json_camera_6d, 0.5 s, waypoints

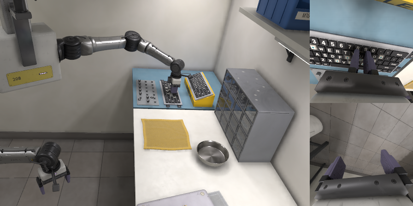R -422 341 1037, -9 83 55, -79 28 -55, 94. L 123 -83 1605, -9 83 56, 9 56 -82, 15. Camera 1591, 9 -83 -55
{"right": {"position": [-0.422, 0.341, 1.037], "rotation": [0.609, 0.487, -0.626, -0.788, 0.280, -0.548], "gripper": 0.094}, "left": {"position": [0.123, -0.083, 1.605], "rotation": [0.992, 0.025, 0.124, 0.089, 0.562, -0.822], "gripper": 0.015}}

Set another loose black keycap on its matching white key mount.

{"right": {"position": [-0.421, 0.340, 1.038], "rotation": [0.610, 0.487, -0.625, -0.787, 0.281, -0.549], "gripper": 0.094}, "left": {"position": [0.123, -0.080, 1.609], "rotation": [0.992, 0.024, 0.123, 0.088, 0.562, -0.822], "gripper": 0.030}}
